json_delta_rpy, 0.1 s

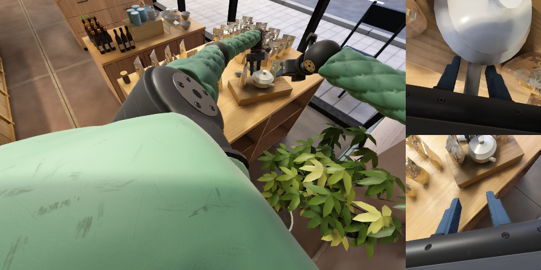R 572 569 349, 16 66 -74, 97 -24 0, 42. L 682 923 92, -5 -46 -89, -97 -19 16, 42. Camera 86 84 779, 16 56 -82, 96 -29 -1

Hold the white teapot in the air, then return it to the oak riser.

{"left": {"position": {"x": 0.8, "y": 1.0, "z": 1.8}}}
